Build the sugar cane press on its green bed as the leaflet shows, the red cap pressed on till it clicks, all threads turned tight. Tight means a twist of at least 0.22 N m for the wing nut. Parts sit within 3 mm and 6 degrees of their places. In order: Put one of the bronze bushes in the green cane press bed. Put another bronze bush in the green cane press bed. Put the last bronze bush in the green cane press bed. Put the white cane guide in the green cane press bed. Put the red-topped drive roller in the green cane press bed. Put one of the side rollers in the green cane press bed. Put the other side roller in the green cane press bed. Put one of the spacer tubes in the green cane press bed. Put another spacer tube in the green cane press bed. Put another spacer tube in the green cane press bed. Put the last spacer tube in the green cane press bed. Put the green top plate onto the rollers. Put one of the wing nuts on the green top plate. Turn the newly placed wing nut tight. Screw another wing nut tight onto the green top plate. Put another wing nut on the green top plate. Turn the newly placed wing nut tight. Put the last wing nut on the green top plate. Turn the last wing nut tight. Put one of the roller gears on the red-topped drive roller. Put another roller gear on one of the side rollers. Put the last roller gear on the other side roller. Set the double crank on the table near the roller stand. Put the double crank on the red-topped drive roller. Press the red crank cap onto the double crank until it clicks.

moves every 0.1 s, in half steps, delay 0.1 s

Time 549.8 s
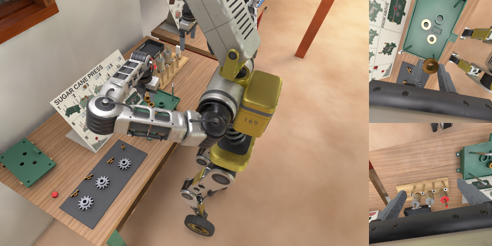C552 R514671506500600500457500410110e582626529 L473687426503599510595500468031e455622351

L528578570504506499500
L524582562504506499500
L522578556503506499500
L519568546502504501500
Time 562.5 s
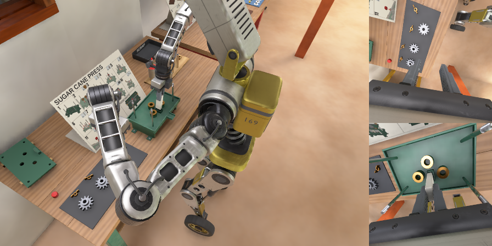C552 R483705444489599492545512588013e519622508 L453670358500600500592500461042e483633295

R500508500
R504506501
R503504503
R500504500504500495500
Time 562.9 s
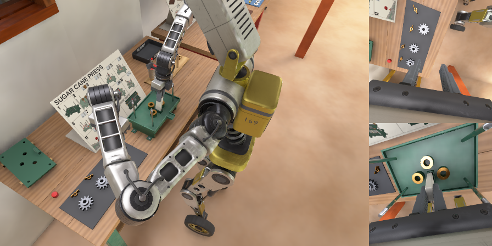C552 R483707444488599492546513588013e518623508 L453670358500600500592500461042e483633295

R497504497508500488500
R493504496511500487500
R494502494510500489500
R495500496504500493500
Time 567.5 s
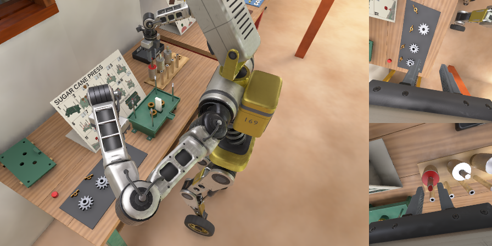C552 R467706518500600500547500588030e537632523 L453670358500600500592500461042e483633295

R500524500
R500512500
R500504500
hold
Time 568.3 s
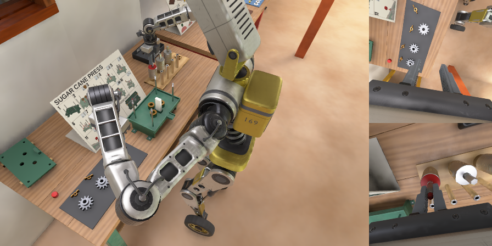C552 R467712518500600500547500588012e535634522 L453670358500600500592500461042e483633295

R500496500
R500476500
R501450498
R497414495
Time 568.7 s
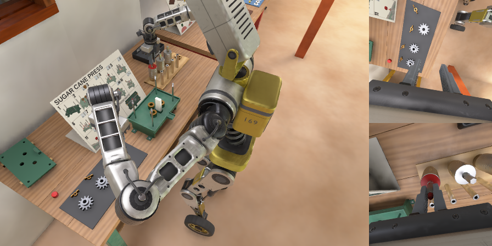C552 R467710518501600500547500588013e535634523 L453671358500600500592500461042e483633295

R501388485
R500392460
R501408431e504450489
R504420417499500502500
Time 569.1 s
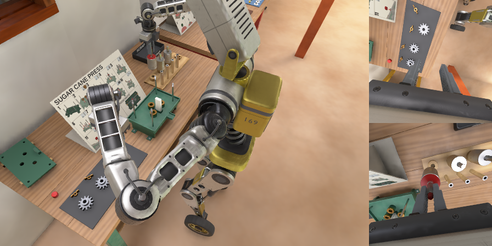C552 R467690512501600500547499588013e538626522 L453670358500600500592500461042e483633295

R504420415
R504422415
R503422415
R504424411
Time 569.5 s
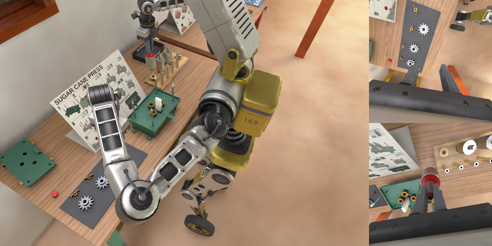C552 R468674493500600500547500588013e536617518 L453670358500600500592500461042e483633295

R504432409
R506454403e474464462
R506484397e469472460
R506522403e463490465
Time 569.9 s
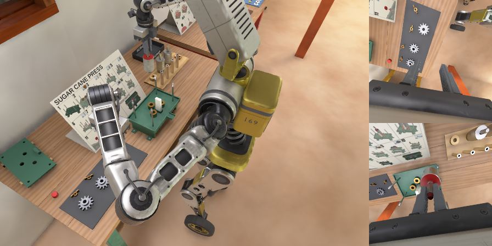C552 R469663473500600500547500588013e531609511 L453671358500600500592500461042e483633295

R505552413e459506470
R503566425e457514469
R505568434e459516470
R504562455e467520479
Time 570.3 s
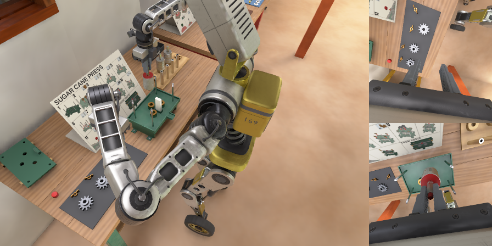C552 R470675454500600500547500588013e522609504 L453671358500600500592500461042e483633295

R502554473e475520486
R501540490e485516493
R501524498e492512498
R500508500e496504499
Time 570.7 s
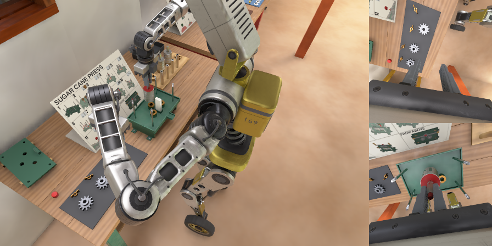C552 R470688449500600500547500588013e517614501 L453671358500600500592500461042e483633295

Re500498500
hold
hold
R507498498
R512504495
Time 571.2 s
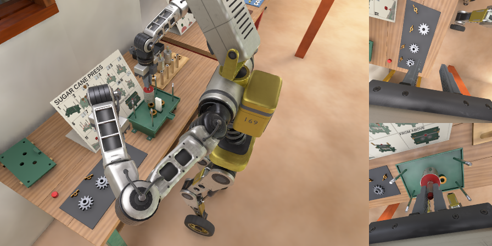C552 R470689449500600500547500588013e516614501 L453671358500600500592500461042e483633295

R509506497
R504504499
R502502501
R501500498
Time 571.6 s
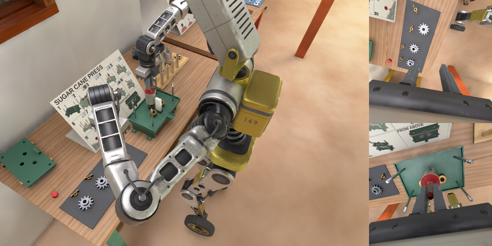C552 R471691448500600500547500588013e516615501 L453670358500600500592500461042e483633295

R501498498
hold
hold
hold
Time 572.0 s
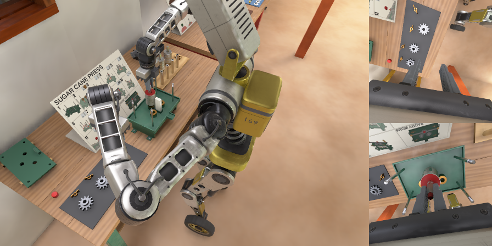C552 R472693448500600500547500588013e516616501 L453670358500600500592500461042e483633295

hold
R500502500
R498514499
R500518500
R500518500500500500513
hold
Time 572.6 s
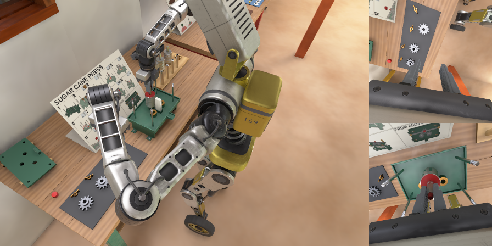C552 R471696448500600500547500588013e515618501 L453671358500600500592500461042e483633295

R503506499
hold
R502498501
R502480501
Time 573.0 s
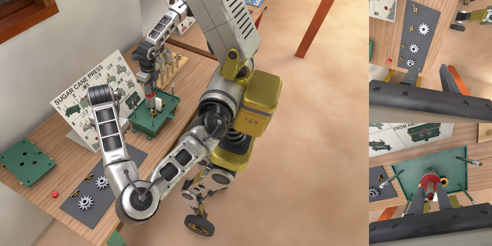C552 R471697448500600500547500588026e514618501 L453671358500600500592500461042e483633295

R501458503
R501446515
R501444534500500500504
R504464566
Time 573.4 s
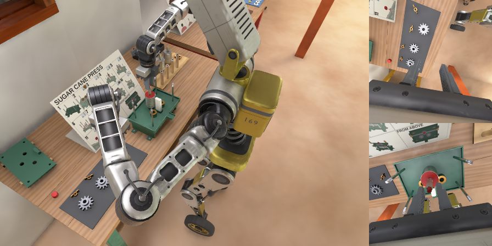C552 R472689449500600500547500588026e517615502 L453671358500600500592500461042e483633295

R506488592e550500548
R506508603
R504516602
R506520603
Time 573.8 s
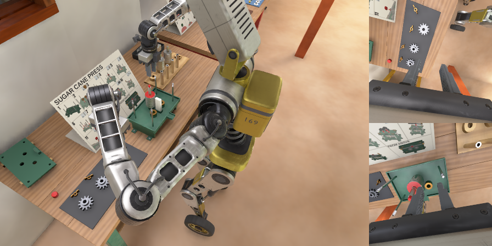C552 R473685468500600500547500588030e527615512 L453670358500600500592500461042e483633295

R506520605
R506520603
R504520602
R504520602500502500500e536514520
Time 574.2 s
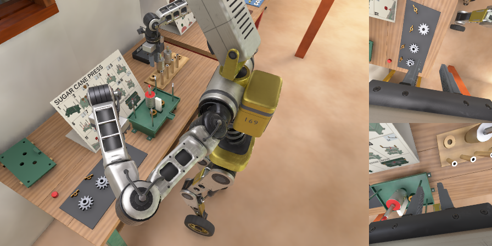C552 R474690490500600500547500588030e538620521 L453670358500600500592500461042e483633295

R506522603e530514516
R506522603
R507526601
R504528596
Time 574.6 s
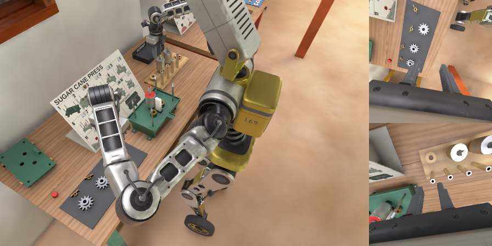C552 R475695513500600499548501588030e545625525 L453670358500600500592500461042e483633295

R503530587
R504532571
R504532554502502501500
R501528530
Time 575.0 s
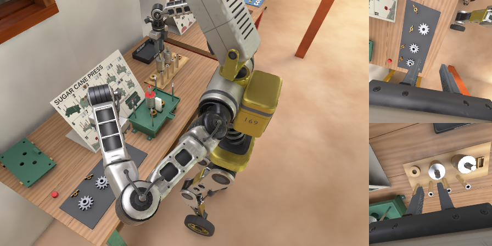C552 R477701532500600499548501588030e547630527 L453670358500600500592500461042e483633295

R500522513
R499512504
hold
hold
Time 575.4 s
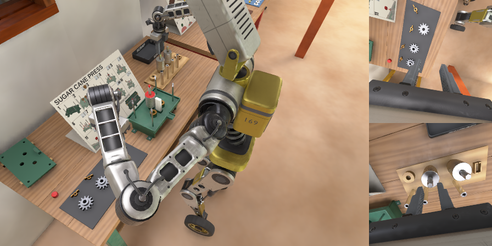C552 R477706537500600500548500588030e546632527 L453670358500600500592500461042e483633295

hold
R500512500500498500500
R500526500
R500532500500498500500
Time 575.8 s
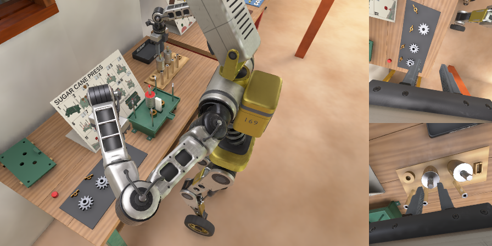C552 R477708537500600500548500588030e546633527 L453670358500600500592500461042e483633295

R500532500
R500526500500498500500
R500520500
hold
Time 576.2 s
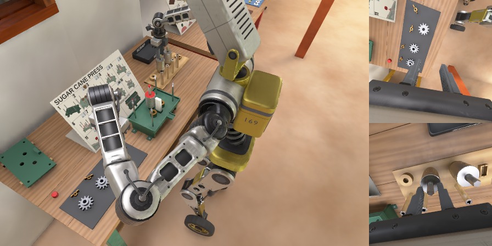C552 R477714537500600500546500589030e544636527 L453670358500600500592500461042e483633295

hold
R500500500502500501470
hold
hold
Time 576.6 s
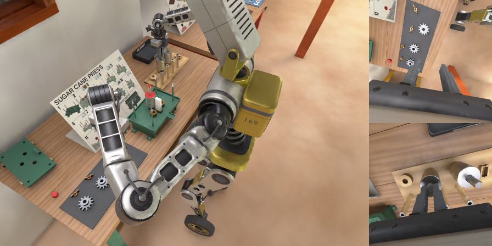C552 R477715537500600500546500589012e544636527 L453670358500600500592500461042e483633295

hold
R500496500
R500478500
R501452498
R499416496500500500500e511462499
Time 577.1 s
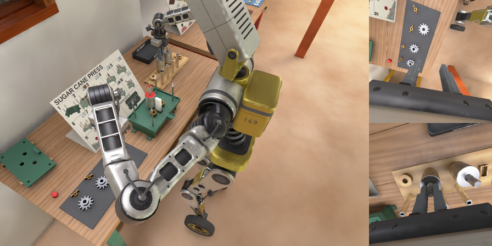C552 R477714537500600500546500589013e545636527 L453671358500600500592500461042e483633295

R498390487e511452497
R496394461500496500500e514456496
R497412432499494502500e512460495
R499428413499494502500
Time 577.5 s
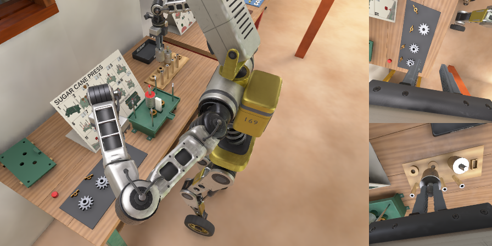C552 R477694531501600500545500589013e547628526 L453670358500600500592500461042e483633295

R498434409499494502500
R497440405500492500500
R498442403500492500500
R499444401500494500500
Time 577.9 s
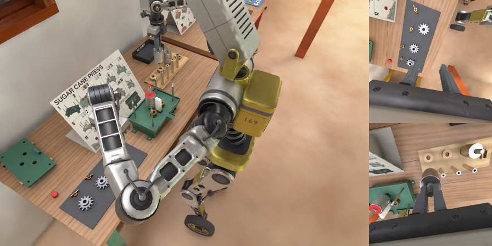C552 R476681511500600500540500592013e547621525 L453670358500600500592500461042e483633295

R500446403500494500500
R498446403500492500500e475462475
R498446403500492500500e472460470
R499450401499494502500e469462467
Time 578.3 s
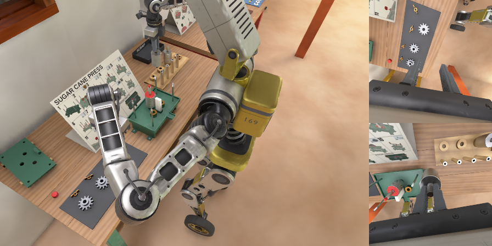C552 R476670489501600500535499594013e542614520 L453670358500600500592500461042e483633295

R501454399499494502500e466466462
R499458399500492500500e462466456
R500462397500492500500e459468451
R498466396500492500500e458468448
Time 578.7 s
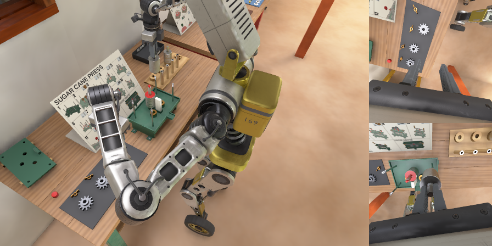C552 R476662467500600500530499595013e534606512 L453670358500600500592500461042e483633295

R500476397500492500500e457472444
R499502399500494500500e455484443
R499530405500494500500e454498447
R500556422498494499500e455510456
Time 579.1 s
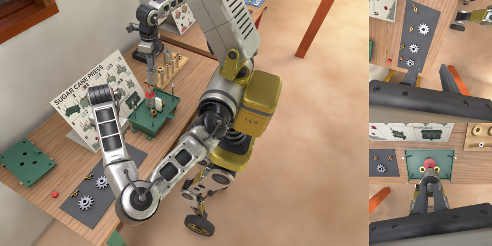C552 R475661444500600501525499597013e524601500 L453671358500600500592500461042e483633295

R500570443e459520465
R501580471500498500500e465528478
R501580490e473530491
R500570500e480528496
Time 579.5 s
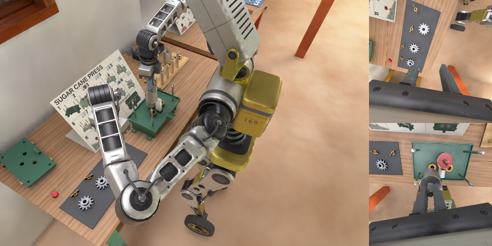C552 R475678433500600500522500598013e515605492 L453670358500600500592500461042e483633295

R501556503e484524497
R501540503e490518499
R502524501e492512498
R502508501e496506499
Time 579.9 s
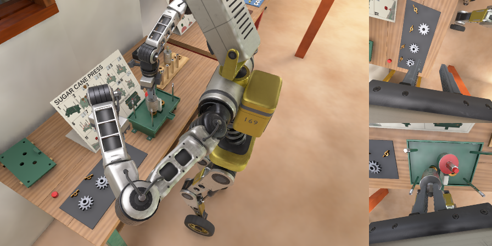C552 R475691434500600500522500598013e511611491 L453671358500600500592500461042e483633295

hold
hold
R500492500
R499494502
R499498508
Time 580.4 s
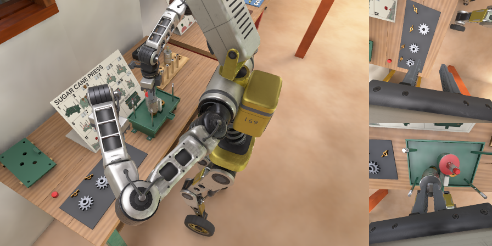C552 R475692434500600500522500598013e511612491 L453671358500600500592500461042e483633295

R499504515501500503500
R501504511
R501502503500500500500
R501502498
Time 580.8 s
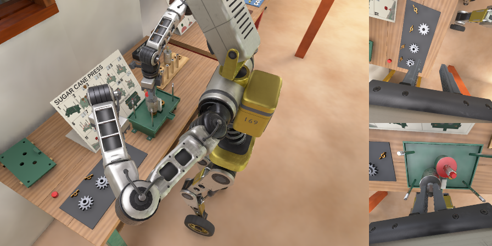C552 R475694436499600500522500598013e511613493 L453670358500600500592500461042e483633295

R498502499
hold
hold
hold
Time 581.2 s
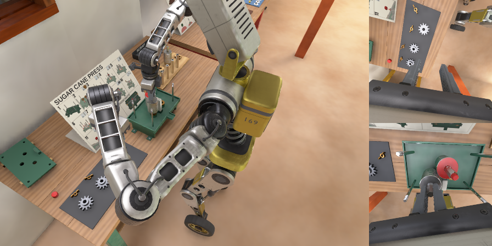C552 R475696436500600500522500598013e510614493 L453671358500600500592500461042e483633295

R503504499
R504514499
R504516499
R503518499500500500513
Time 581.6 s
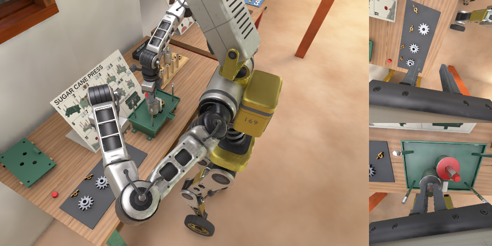C552 R475699436499600500522500598013e510615492 L453671358500600500592500461042e483633295

R500510500
hold
R502502501
R502498501
R502480501
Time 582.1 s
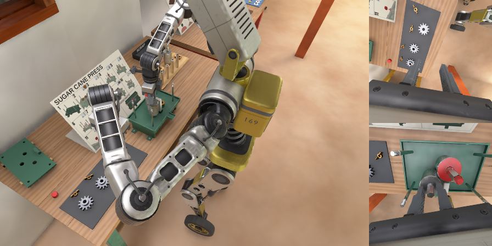C552 R475700436499600500522500598026e509616492 L453670358500600500592500461042e483633295

R501460503
R501444509
R502436520500502500504
R505440550500504500500e545470538
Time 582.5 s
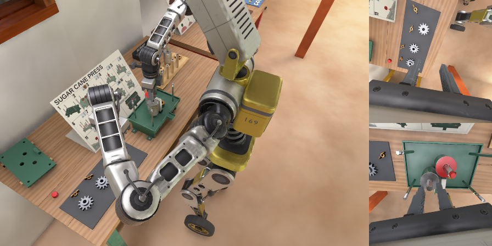C552 R475693437499600500522500598026e512612494 L453671358500600500592500461042e483633295

R507454580500504500500e556480554
R508474597500506500500e559496563
R509492602501508498500e557508563
R509506602501508498500e557516558
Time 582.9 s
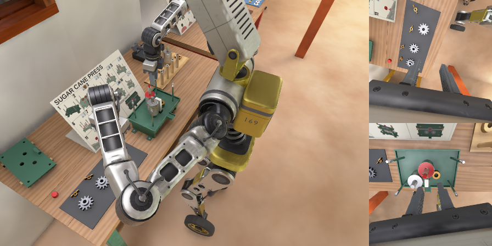C552 R477682452499600500525500597030e523608505 L453670358500600500592500461042e483633295

R508514604501506498500e556524554
R508518604500506500500e556524548
R509520602500506500500e553526543
R509520602502506501500e551524536
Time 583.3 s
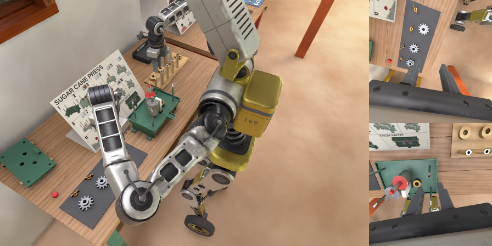C552 R479685475500600500531501595030e536613517 L453671358500600500592500461042e483633295

R509522602503508499500e547524530
R509520602500508500500e546526528
R509520602500506500500e541522522
R509522602502506501500
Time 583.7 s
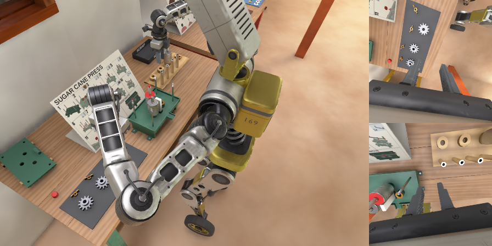C552 R481689498500600500536501593030e547619524 L453670358500600500592500461042e483633295

R509520602502508501500
R509522602500508500500e524536516
R509522602500506500500
R509522602503506499500
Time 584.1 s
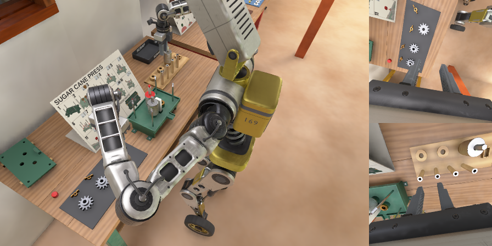C552 R483694520500600499541501591030e554625528 L453670358500600500592500461042e483633295

R507520601502506501500
R509520595500506500500
R509522589500506500500
R506524573502506501500
